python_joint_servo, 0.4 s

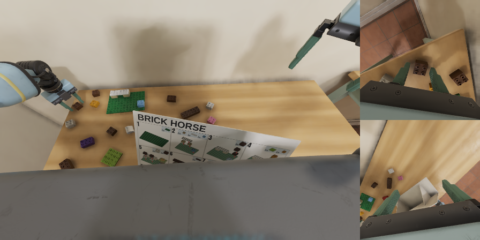R joints 134 68 -79 117 -71 110 -87, 400 -339 351, 0 0 -100, -65 -76 0, 110. L joints 103 47 -97 46 -84 71 -129, 598 508 24, 1 -1 -100, 80 -60 1, 51. Torso joints 402. Base. Head -3 60. Camera 182 -3 549, 49 -3 -87, -5 -100 0
right.servo_j([2.344, 1.194, -1.381, 2.051, -1.242, 1.924, -1.513])
right.gripper.move(0.110)
left.servo_j([1.799, 0.815, -1.690, 0.799, -1.474, 1.236, -2.243])
left.gripper.move(0.051)
torso.move(0.402)
base.move(0.000, 0.000, 0.000)
head.move(-0.052, 1.052)

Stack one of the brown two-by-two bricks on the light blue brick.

left.servo_j([1.792, 0.807, -1.688, 0.786, -1.472, 1.230, -2.249])
left.gripper.move(0.011)
